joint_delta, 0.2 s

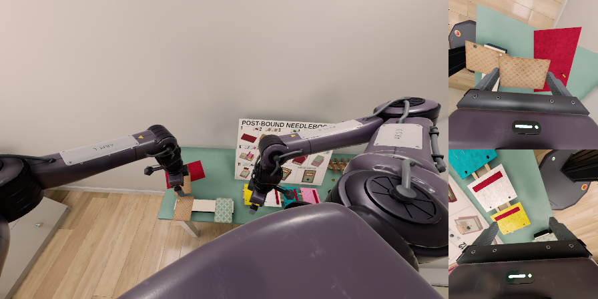R joints 79 77 -110 139 -70 -25 111, 253 -259 883, 0 0 -100, -60 80 0, 110. L joints 89 5 -113 80 -67 3 57, 469 -14 873, -1 0 -100, 95 -30 -1, 101. Torso joints 780. Base. Head -29 52. Camera 122 -38 1484, 54 -30 -79, -48 -88 0

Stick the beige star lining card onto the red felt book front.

R500501500500500500499500 L503479476379515554467495 E501500
